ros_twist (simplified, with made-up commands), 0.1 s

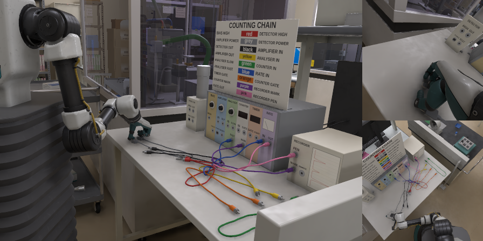R 430 -296 796, 10 17 -98, 88 -48 0, 19, tips 17 23 106, 17 71 108, 6 43 74, -10 40 66, -21 40 59. Base. Camera -853 -670 1266, 95 13 -27, 14 -99 3

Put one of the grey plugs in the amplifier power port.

twist: {linear: {x: -0.035, y: -0.058, z: 0.007}, angular: {x: 0.00, y: 0.00, z: 0.00}}
gripper: {position: 0.019}
thumb: {thumb_x: 0.000, thumb_y: 0.000, thumb_z: 0.000}
index: {index_x: 0.000, index_y: 0.000, index_z: 0.000}
middle: {middle_x: 0.000, middle_y: 0.000, middle_z: 0.000}
ring: {ring_x: 0.000, ring_y: 0.000, ring_z: 0.000}
little: {little_x: 0.000, little_y: 0.000, little_z: 0.000}
cmd_vel: {linear: {x: 0.000, y: 0.000}, angular: {z: 0.00}}
